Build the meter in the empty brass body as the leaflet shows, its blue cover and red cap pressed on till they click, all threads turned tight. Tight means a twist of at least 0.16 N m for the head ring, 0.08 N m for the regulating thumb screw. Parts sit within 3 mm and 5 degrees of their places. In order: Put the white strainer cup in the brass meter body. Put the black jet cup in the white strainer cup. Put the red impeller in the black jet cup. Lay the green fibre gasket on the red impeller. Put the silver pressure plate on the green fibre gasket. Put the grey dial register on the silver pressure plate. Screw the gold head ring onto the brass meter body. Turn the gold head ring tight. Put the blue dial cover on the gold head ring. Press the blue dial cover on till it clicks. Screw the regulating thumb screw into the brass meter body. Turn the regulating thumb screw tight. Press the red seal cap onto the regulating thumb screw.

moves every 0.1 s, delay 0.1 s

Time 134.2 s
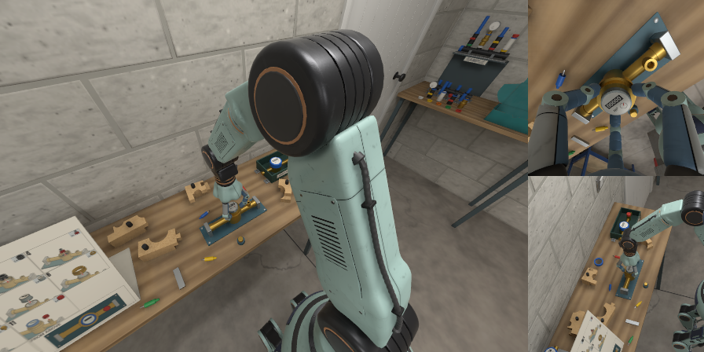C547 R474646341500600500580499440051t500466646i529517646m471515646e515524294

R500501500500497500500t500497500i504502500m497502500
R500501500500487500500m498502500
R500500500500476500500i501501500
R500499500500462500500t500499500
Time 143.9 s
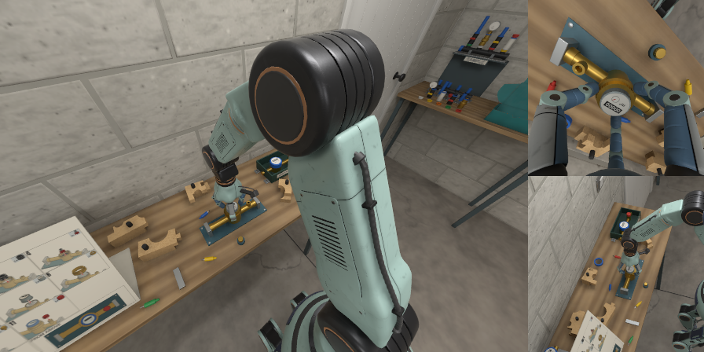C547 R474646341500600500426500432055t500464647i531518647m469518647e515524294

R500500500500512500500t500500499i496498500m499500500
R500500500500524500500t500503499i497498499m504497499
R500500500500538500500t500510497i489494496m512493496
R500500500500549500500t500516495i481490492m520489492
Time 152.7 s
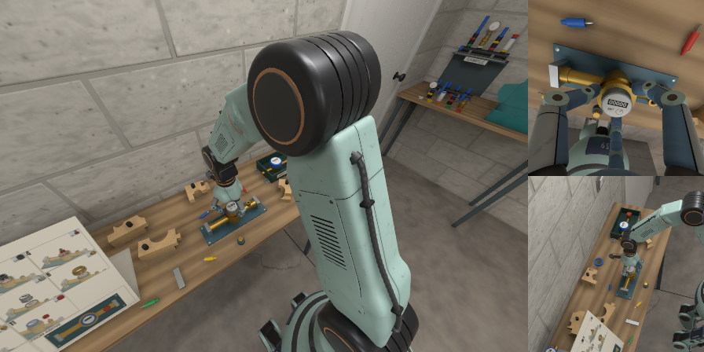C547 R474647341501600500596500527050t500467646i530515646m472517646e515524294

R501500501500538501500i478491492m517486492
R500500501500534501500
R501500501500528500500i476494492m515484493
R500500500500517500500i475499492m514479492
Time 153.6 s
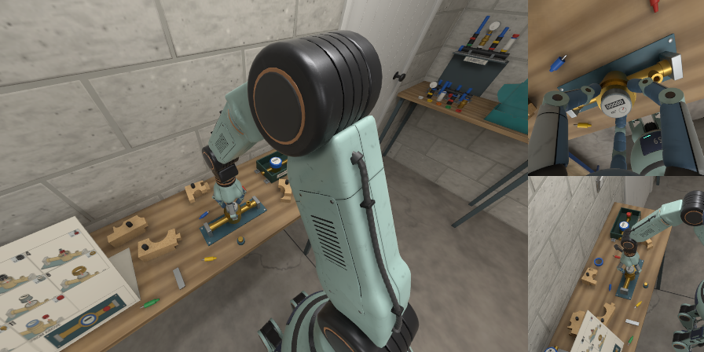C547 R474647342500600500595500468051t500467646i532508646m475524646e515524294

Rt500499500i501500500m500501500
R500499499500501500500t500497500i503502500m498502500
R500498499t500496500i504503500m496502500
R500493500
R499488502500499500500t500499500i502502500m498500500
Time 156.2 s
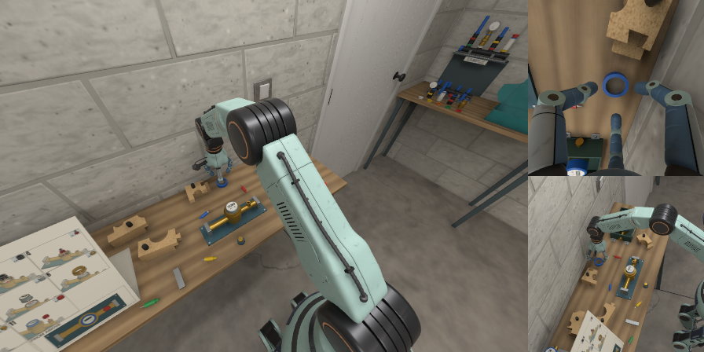C547 R455652387497600504474495596061t500462646i533519646m467519646e501552320

R500506500
R499511500
R499517500
R499521500
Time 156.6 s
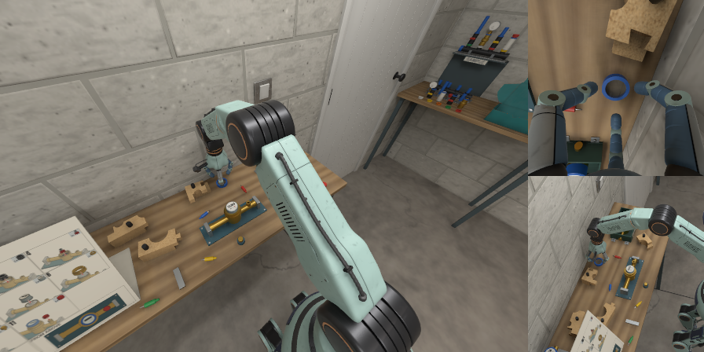C547 R455657387498600504474495596061t500462646i533519646m467519646e501554321

R500518500
R500512500
R500506500
R500504500
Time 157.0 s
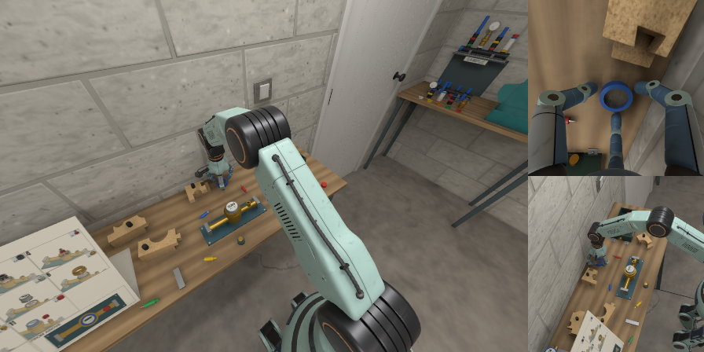C547 R455662387498600504474495596061t500462646i533519646m467519646e500557322

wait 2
R500500500t500504500i496498500m503498500
R500499501
Rt500504500m504498500
R500499500t500504500i497498500m503498500
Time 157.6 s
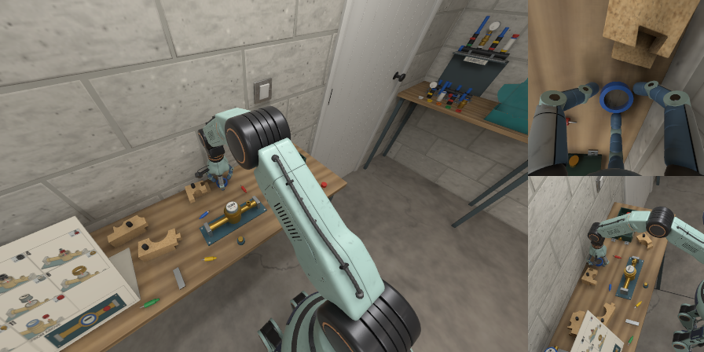C547 R455662387498600504474495596055t500465646i531518646m469518646e500557323

Rt500504500i497498500m503498500
Rt500504500i497498500m503498500
R500499500t500504500i497498500m503498500
R500496500t500506498i493496498m507496498
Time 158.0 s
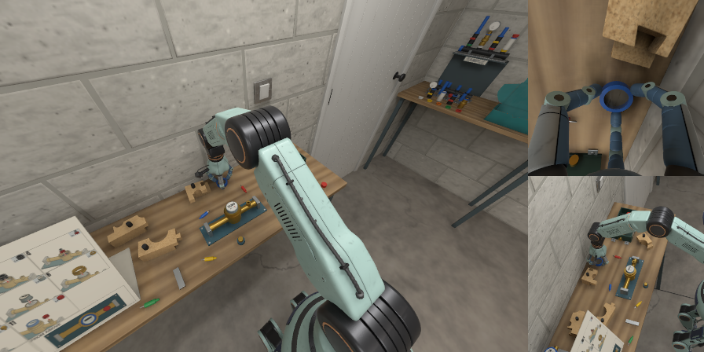C547 R455662387497600504474495596048t500469647i528516646m472516646e500557323

R501487498t500520492i475485488m525486488
R502477494500498500500t500532483i461477474m539478474
R507466482500492500500t500533481i459477469m540477470
R514461468500485500500i458477467m537478472
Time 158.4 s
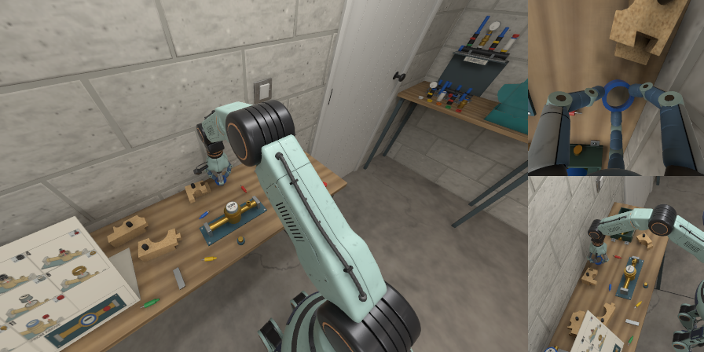C547 R456655385497600504471495596039t500474645i526514646m477514644e501553320

R518464456500480500500t500530483i457476466m536477474
R521472450499478500500t500529484i456476465
R522477447499476499500
R522480447499476499500
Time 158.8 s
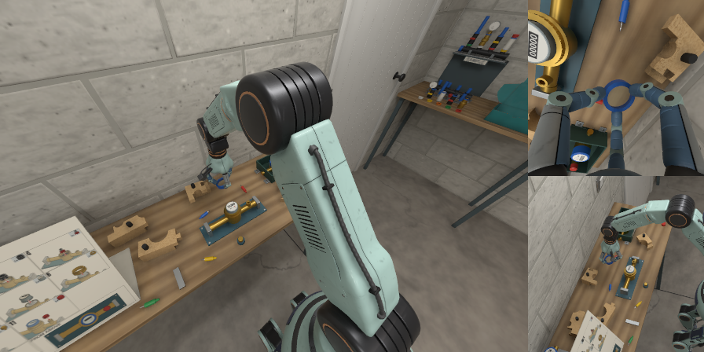C547 R464641367495600504445494583039t500475644i527515647m478515644e509534307

R522483447499476499500
R521488451499476499500
R515498465499481499500
R509507479499487499500
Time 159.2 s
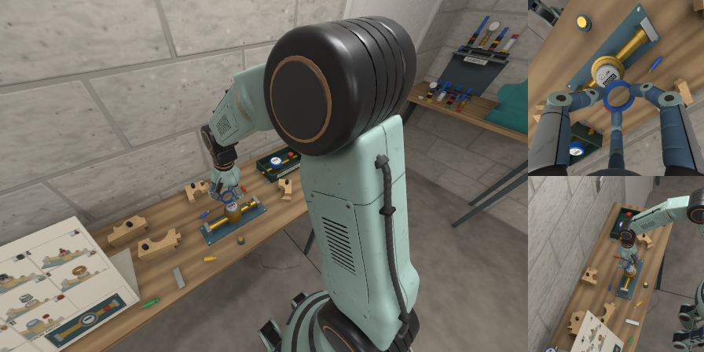C547 R473634345495600502420494559039t500475644i526515647m478514644e519521291

R504511491499493500500
R501509497
R500505500
hold
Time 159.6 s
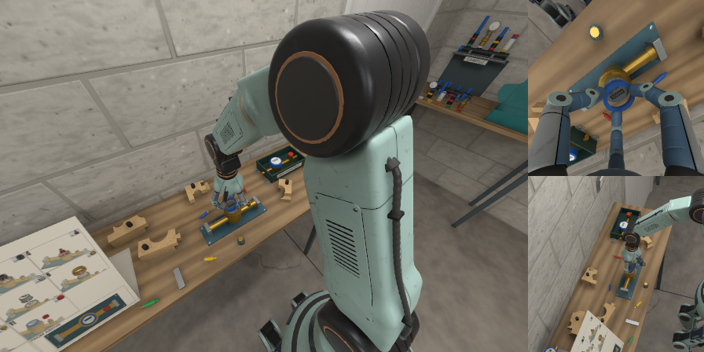C547 R474638341495600501415495552039t500475644i526515647m478514644e520520289

Ri456476464m536478474
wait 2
R501501500498500503500
R503501501496500506500
R505501502494500509500
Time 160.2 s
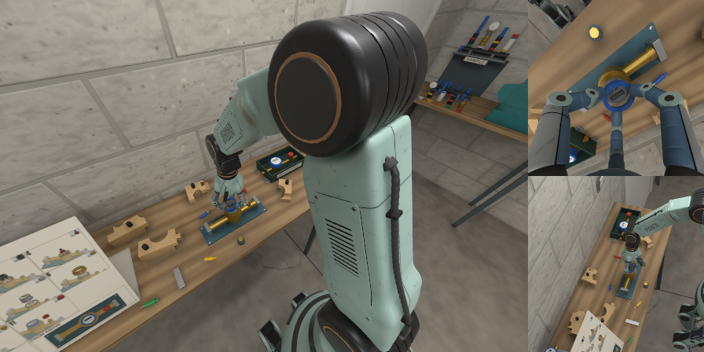C547 R474639341492600499415494552039t500475644i526515647m478515644e521520290

R505501502492500512500t501528485i456477463
R504501503492500512500
R503501503494500510500
hold
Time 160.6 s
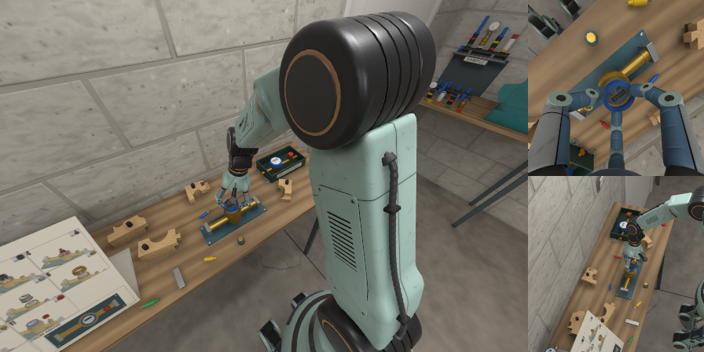C547 R476639342477597489416486553039t500475644i526515647m477515644e523521292

R501500500
hold
R500500500
hold
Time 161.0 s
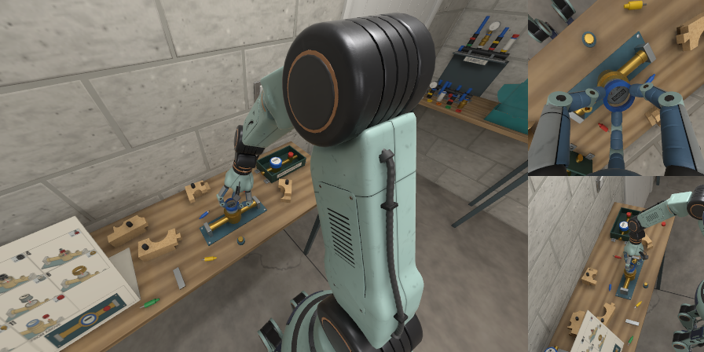C547 R476639342473595487417484553039t500475644i526515647m477515644e523521293

hold
R500502500t501528486i455477462m536478475
R499505500
R499506501
R500506501
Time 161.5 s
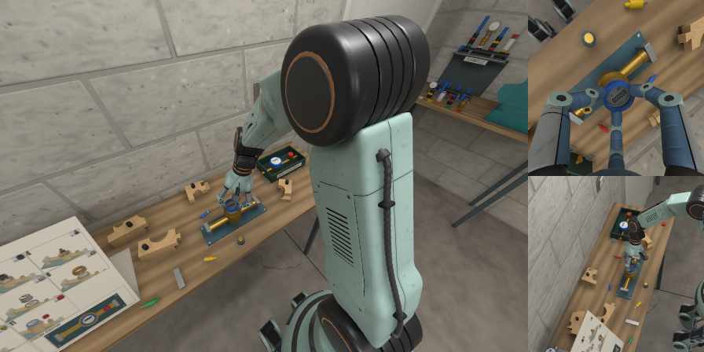C547 R476640342473596487417484553039t500475644i526515647m477514644e523521294

R500506500
R500505499
R500503500
hold
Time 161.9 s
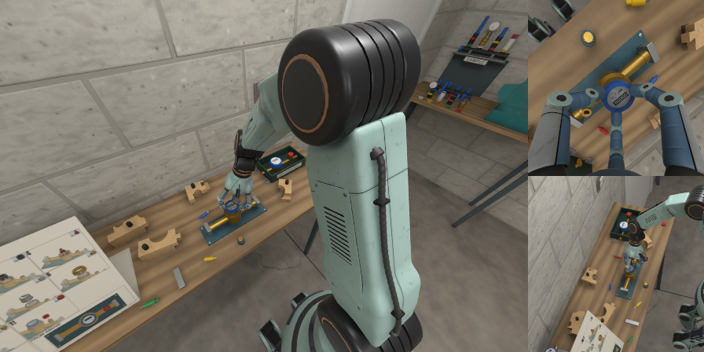C547 R476642342473595487417484553039t500475644i526515647m477514644e522522295

Rt501528486i455477461m537479475
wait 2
R500501500t501515494i473486485m520488491
Rt500499500i499500500m500499500
R500500500t500498500i502501500m499501500
Rt500496500i504502500m497501500
R500500500t500492501i507504500m494503501
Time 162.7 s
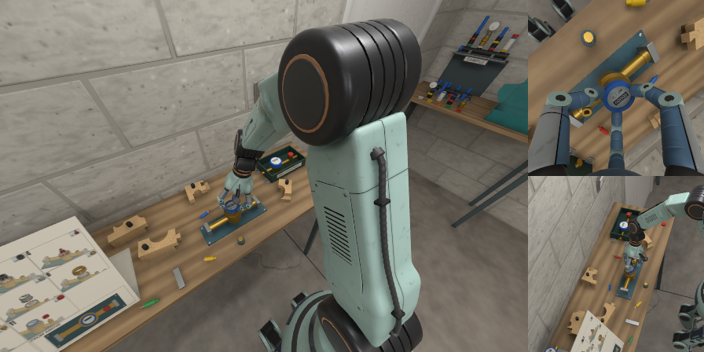C547 R476642342473595487417484553042t500473644i526516647m476516645e522522295

Rt500490501m491503501
R499500500501500497500t500492502m494502501
R498500499503500493500m496501501
R496501498505500489500
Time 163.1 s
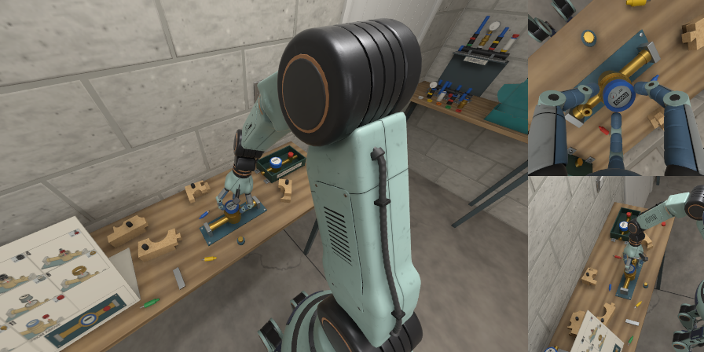C547 R476642342476596488417486553059t500463646i533519647m468519646e521522294

R495501497506500487500
R495501497507500487500
R497501498506500489500
R498501499504500493500
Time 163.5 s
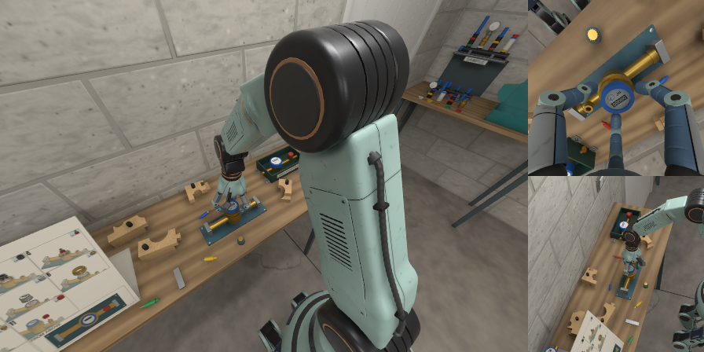C547 R474643341494600497415497552061t500462647i533519647m467519647e518522292

R499501500502500496500
hold
hold
R500500500t500505500i495497500m504498500
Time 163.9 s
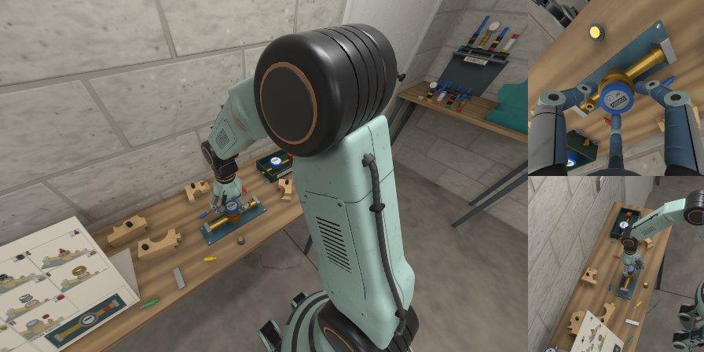C547 R474643341500600500415500552061t500462647i533519647m467519647e517522292

R499500500
Rt500505500m504498500
Rt500505500i495497500m504498500
Rt500505500i495497500m504497500
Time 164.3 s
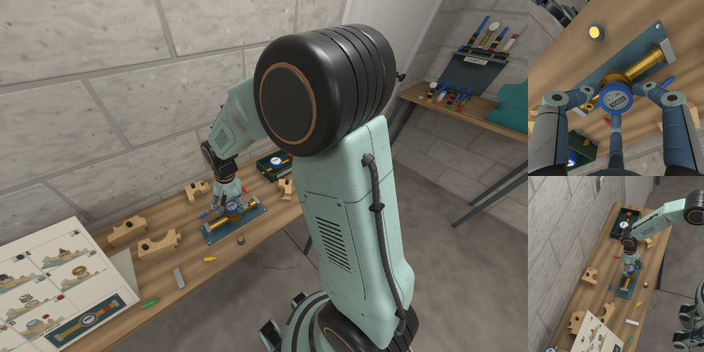C547 R474643341500600500415500552051t500467647i529517647m471517646e516522292

Rt500502500i495497500m504497500
Rt500507498i491495497m509495497
Rt500522491i474485486m526485487
Rt500534481i460477471m540477472
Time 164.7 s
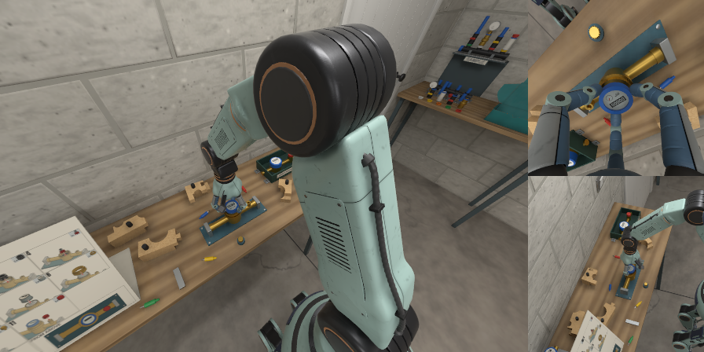C547 R474643341500600500415500552045t500469647i526515647m473516647e516522292

Rt500537478i457475466m543476467
Rt500536479i458475467m542476468
Rt500534481
hold
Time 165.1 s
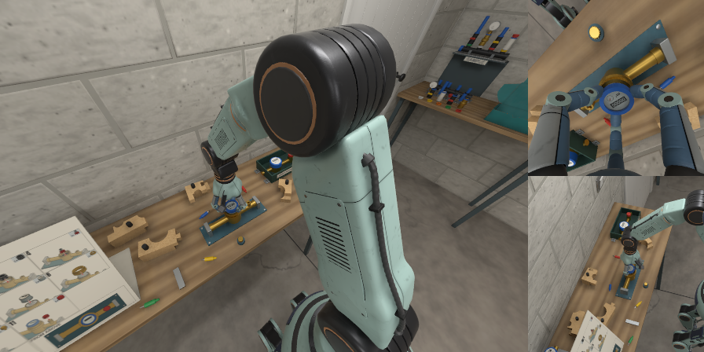C547 R474643341500600500415500552043t500472645i525516646m473515646e516522292

Rm543476468
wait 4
R500503500
R500506500
R500508500i459473466m543477468
R500511500
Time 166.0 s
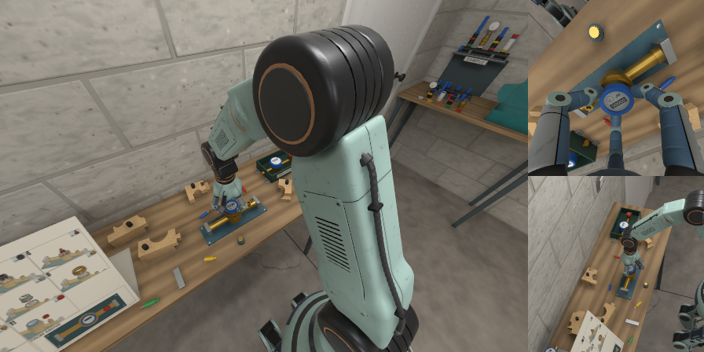C547 R474644342500600500415500552042t500472645i525516646m474515646e516523292

R500512500i459475468m542476470
R500513500
hold
hold
R500508500
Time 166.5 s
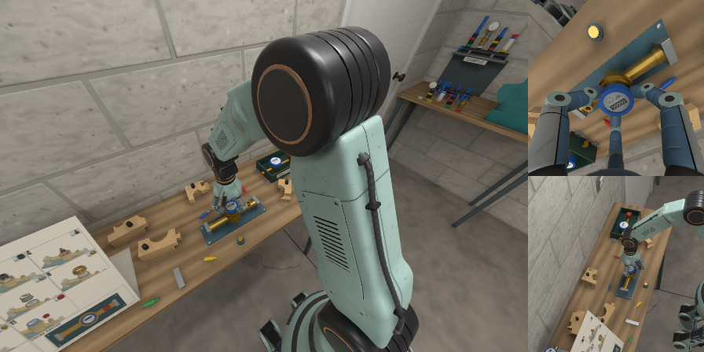C547 R474644342499600500415499552042t500472645i525515645m474515645e515523293

R500503500
R500499500
R500497500
R500497500
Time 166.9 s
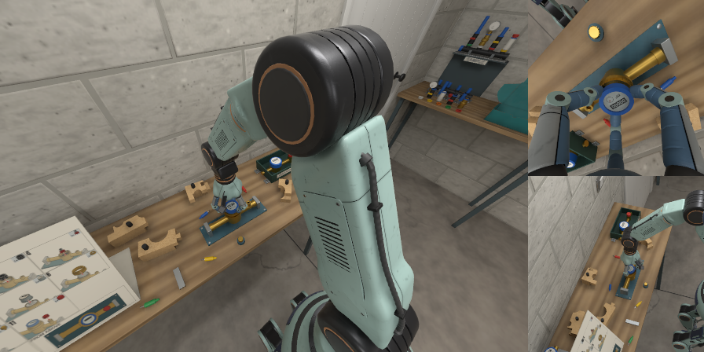C547 R474644341500600500415500552042t500472645i525516645m473515645e516523292

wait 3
R500497500
R500496500
hold
hold
R500497501t500519492i476485488m525487488
R500498501t500501500i499500500m501500500
Rt500498500i501501500m498501500
R500497500t500497500i502502500m497501500
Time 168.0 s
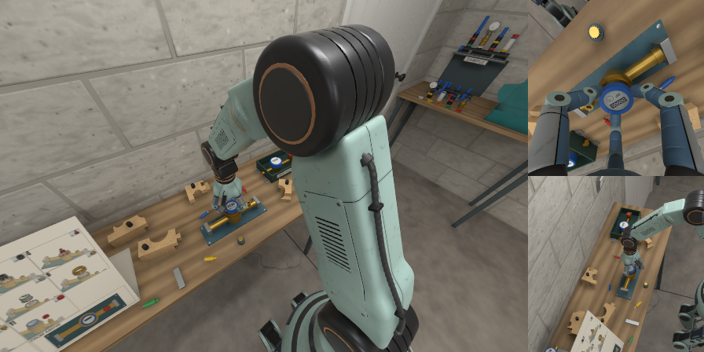C547 R474643341500600500415500552044t500470646i526516646m473515646e516523292

R500491500
R500485500
R500483499i501500500m500501500
R500485499t500499500i502500500m499501500
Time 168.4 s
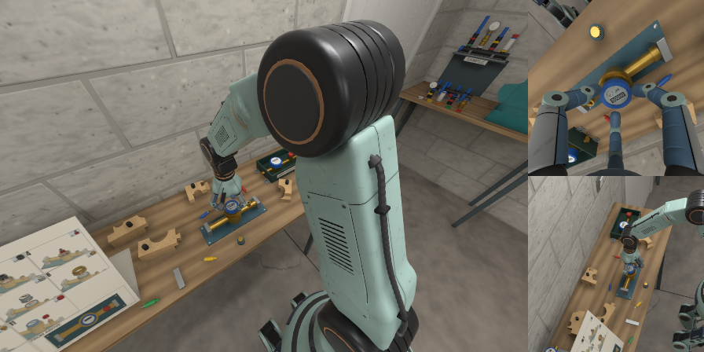C547 R474638342500600500415500552050t500467646i528518646m470516646e518521290

R500492500t500498500
Ri502500500m499501500
Rt500498500
Rt500499500
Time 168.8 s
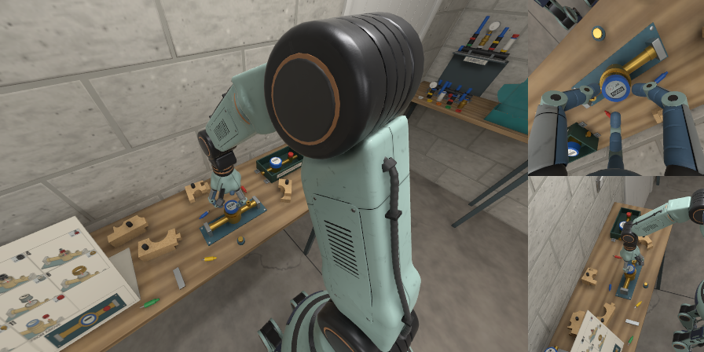C547 R474635341500600500415500552053t500466646i530518646m469517646e519520289

Rt500499501
hold
R500501500
R500502500
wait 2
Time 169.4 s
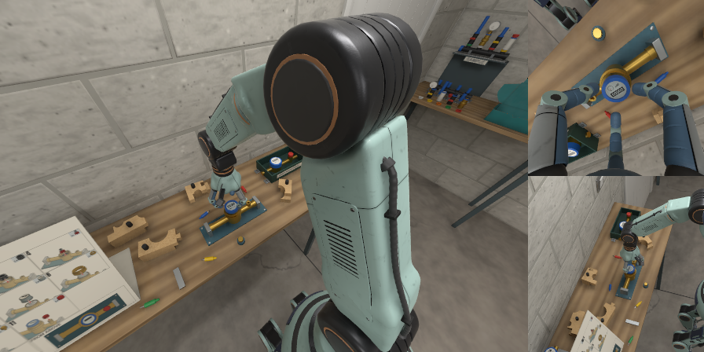C547 R474636341500600500415500552054t500464647i530518646m469517646e519520289

hold
R504500491500497500500t500511500i491495500m509495500
R508500480500491500500t500512500i490494500m510495500
R513500466500480500500t500513500i490494500m510495500
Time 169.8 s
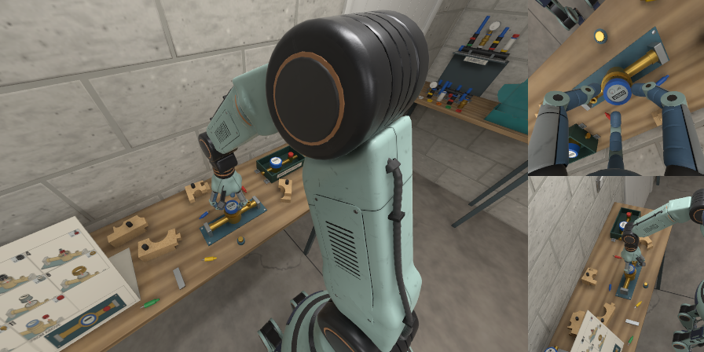C547 R475636339500600500413500549045t500470647i527516647m473515646e520520288

R517503456500469499500t500506500i496497500m504498500
R517513457500463499500t500503500i496498500m504498500
R514524465500462500500t500503499i496498499m504498499
R508527480499468500500t500510496i488493495m511493495
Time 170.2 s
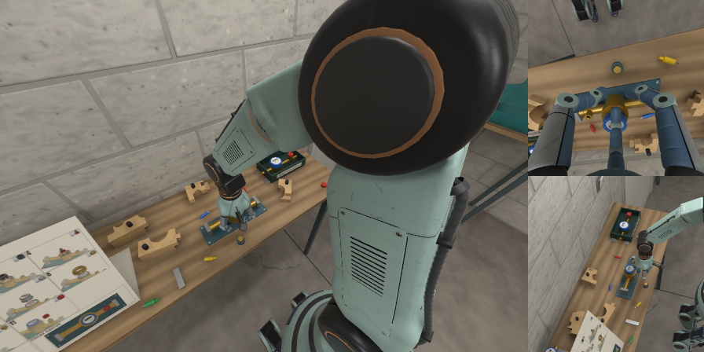C547 R482640322500600501400500505028t500479647i519511647m480511646e525515280

R503524492499475500500t500500499i499500500m501499500
R499518499500485500500t500497501
R498512502
R498506502i503501501
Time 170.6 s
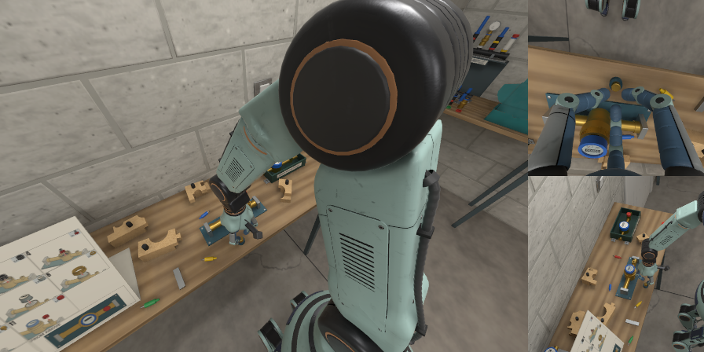C547 R483650318500600500404500473023t500480646i517510646m483510646e521517283

Rm499501501
hold
hold
R500505501
R500511501
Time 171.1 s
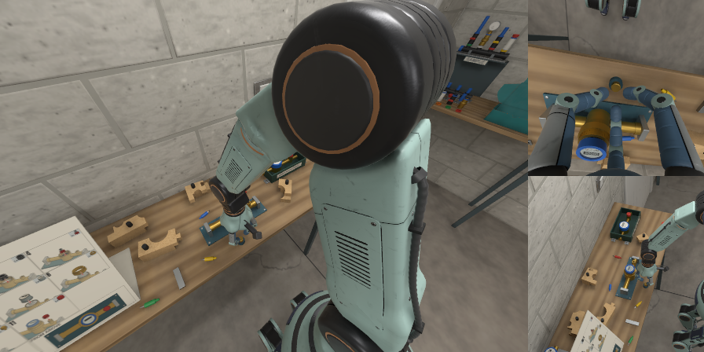C547 R482650319500600500403500474025t500479646i518510646m482511647e521518283

R500517501
R500520500
R500517500
R500511500500500500500
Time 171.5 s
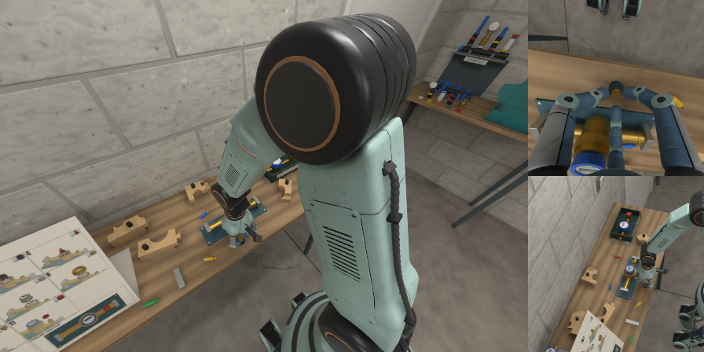C547 R482657319500600500403500474025t500479646i518510646m482511647e517521288

R500507500
hold
R500501500
hold
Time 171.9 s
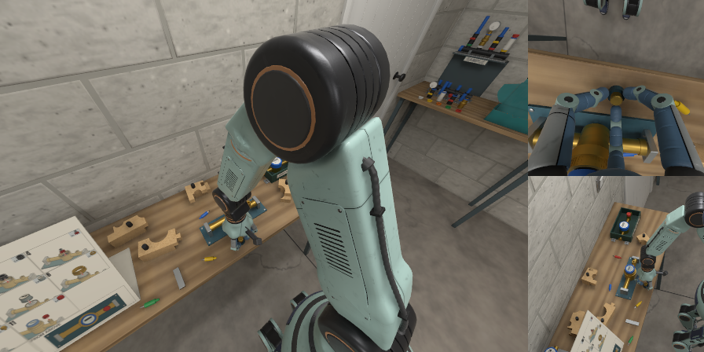C547 R482660319500600500403500474025t500479646i518510646m482511647e514522290

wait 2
Rt500505500i496498500m505497500
R500499500
Rt500505500i496498500m505497500
Rt500505500i496498500m505497500
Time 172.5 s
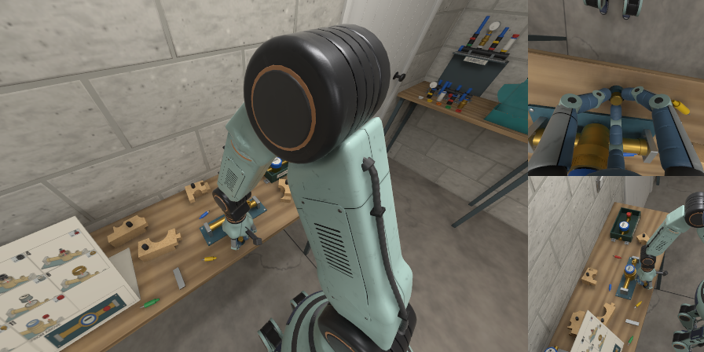C547 R482660319500600500403500474018t500484647i515509646m485508647e514522290

Rt500505500i496498500m505497500
Rt500503498i496498498m505497497
R500499500t500507496i490494494m511494493
R500497500t500511493i484491490m516491489
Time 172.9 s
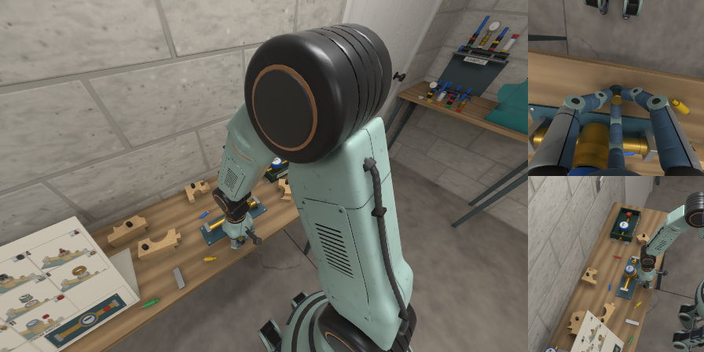C547 R482660319500600500403500474014t500486646i514508647m487508647e515522289

R500487500500499500500t500512494i484490490m517490490
R502476502500497500500
R506462511500491500500m516491491
R512455522500485500500
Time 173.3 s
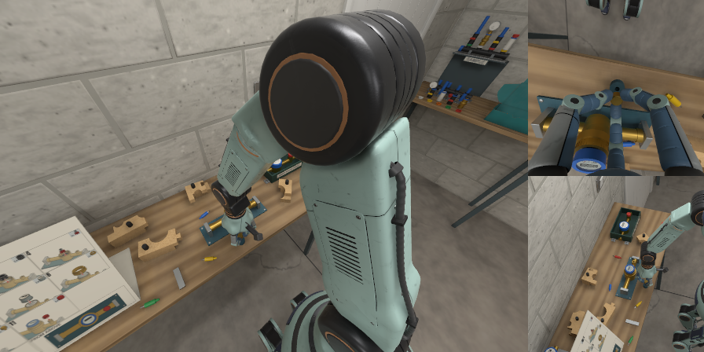C547 R483652320500600500405500470012t500486646i513508646m488507646e518519286

R519463535500481499500
R522477546500479499500
R513493552500479499500
R501505550500480499500
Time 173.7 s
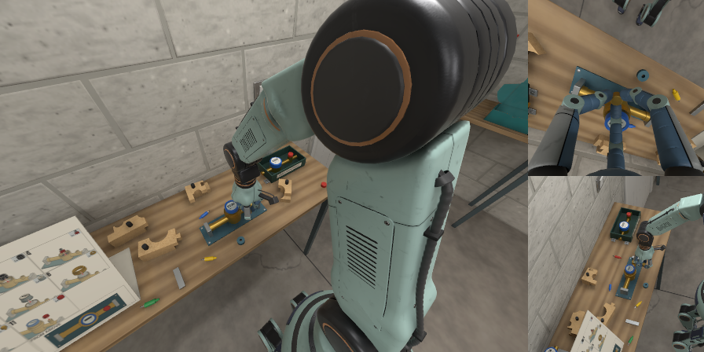C547 R491639339500600500419500441012t500486646i513508646m488507646e525517286

R494510539501483499500
R491510525501488500500
R494509512501493500500
R498508503
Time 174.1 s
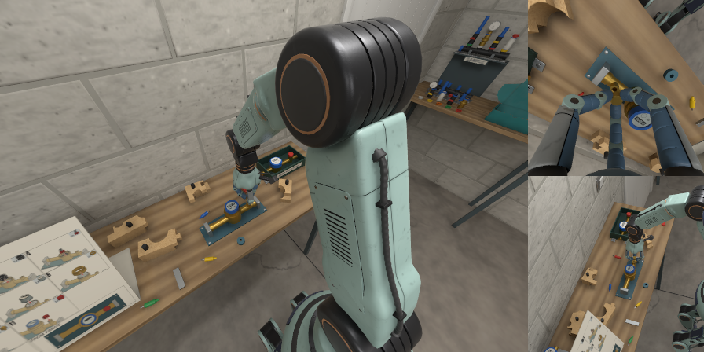C547 R488642351500600500432500427012t500486646i513508646m488507646e521522295

R500505500
R500502500
hold
hold
R500505500
